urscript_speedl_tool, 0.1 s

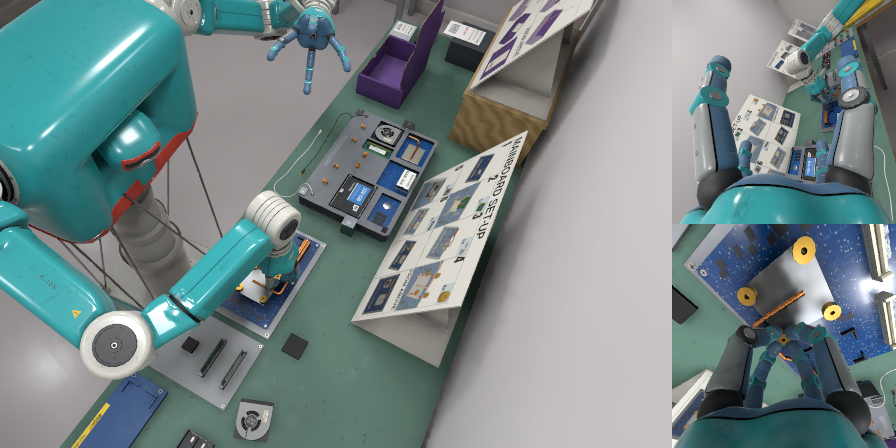R -55 828 407, 0 100 0, 28 0 96, 9, tips 0 -12 123, 11 0 123, 0 11 123, -11 0 122. L -8 551 728, -7 7 -100, -100 -5 7, 126, tips 0 73 123, 73 0 123, 0 -73 123, -73 0 123. Base. Camera 866, 6 84 54, 100 -8 0

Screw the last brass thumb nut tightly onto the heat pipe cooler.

speedl(in_tool([0.000, 0.001, -0.019, -0.03, 0.02, 0.21]), a=5) # right
rq_move(255) # right
set_thumb([-0.005, -0.070, 0.035]) # right
set_index([0.079, -0.005, 0.044]) # right
set_middle([-0.010, 0.096, 0.055]) # right
set_ring([-0.091, -0.005, 0.050]) # right
speedl(in_tool([0.000, 0.000, 0.000, 0.00, 0.00, 0.00]), a=5) # left
rq_move(0) # left
set_thumb([0.000, 0.000, 0.000]) # left
set_index([0.000, 0.000, 0.000]) # left
set_middle([0.000, 0.000, 0.000]) # left
set_ring([0.000, 0.000, 0.000]) # left
set_base([0.000, 0.000, 0.00])
